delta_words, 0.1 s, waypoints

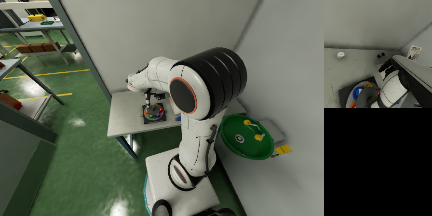R -50 610 540, 2 100 -2, 65 1 76, 83, tips 22 -5 177, 22 137 178, 9 62 105, -14 57 94, -31 55 84. Base. Head -16 52. Camera 717, 0 79 61, 100 0 0

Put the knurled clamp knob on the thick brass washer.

R right 8 down 6 away 56 tipaway 1 ccw 1 tipleft 1 close 14t500511500i500488500m500500500r500500500l500500500 B500499501 E501500
